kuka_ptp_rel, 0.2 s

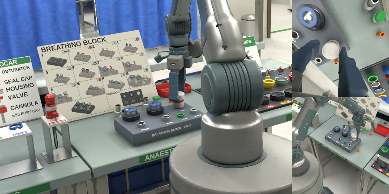R joints 10 34 106 0 41 122, 556 -93 92, -1 0 -100, 74 -68 -1, 58. Torso joints 161. Base. Camera -941 559 673, 89 -31 -34, -35 -93 -6

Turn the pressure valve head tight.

PTP_REL {A1 -1.10, A2 0.24, A3 -0.63, A4 -0.03, A5 0.32, A6 -22.95}
